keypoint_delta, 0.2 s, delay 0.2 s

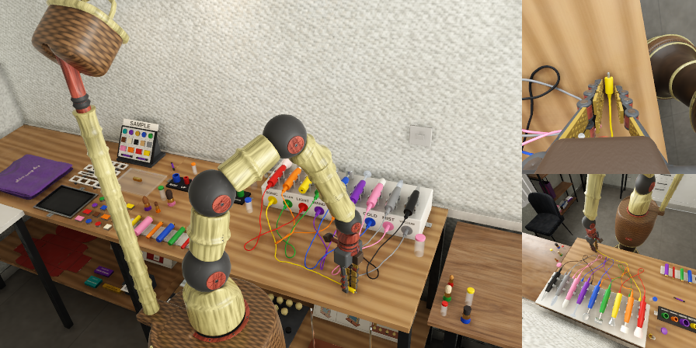R 148 1296 1190, -1 100 0, -68 -1 -74, 20. Base. Camera 1319, -6 57 82, 99 11 0

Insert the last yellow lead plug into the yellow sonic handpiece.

R500500500487499485513500514
